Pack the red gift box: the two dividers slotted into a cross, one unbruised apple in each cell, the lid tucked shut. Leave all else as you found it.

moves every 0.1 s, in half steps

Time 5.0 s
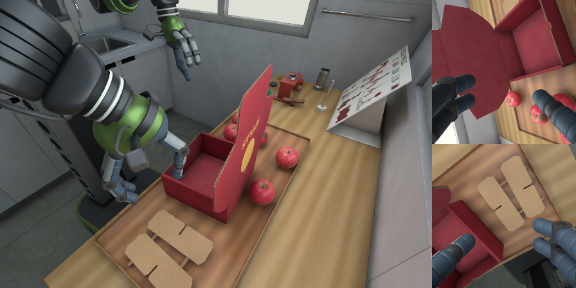C543 R474570302506600496411504454061t500460645i512538646m488538646e386521349 L482557389541565435470576557061t500540645i512462646m488462646e403525474

B503475507
B501489503
hold
hold
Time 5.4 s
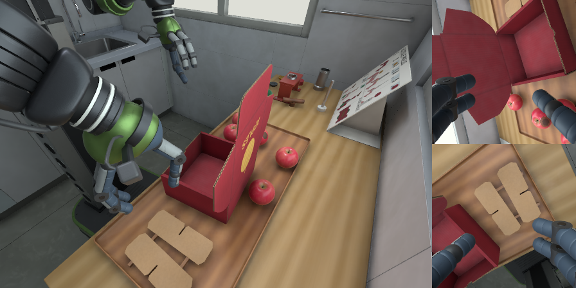C543 R474569299506600496412504453061t500460645i512538646m488538646e384521343 L480557386541564435470576557061t500540645i512462646m488462646e400525469

hold
hold
R497502494500500500500
hold
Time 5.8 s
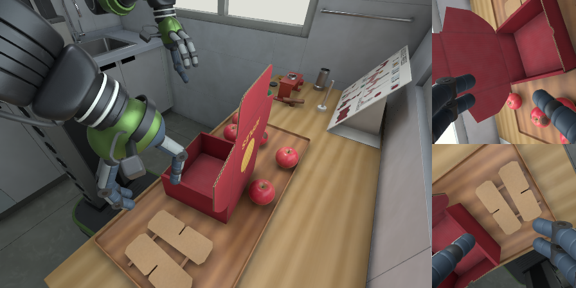C543 R474570300506600496412503453061t500460645i512538646m488538646e385521343 L481557387541564435470576557061t500540645i512462646m488462646e400525469

hold
hold
R499496506
hold
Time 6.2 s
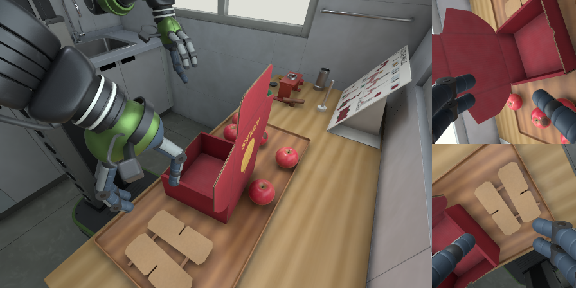C543 R474569299506600496412503453061t500460645i512538646m488538646e384521343 L481557386541564435470576557061t500540645i512462646m488462646e400525469

hold
hold
R498506499e501506498 L498506499e501506498
R498518499e501518498 L497518501e501518498
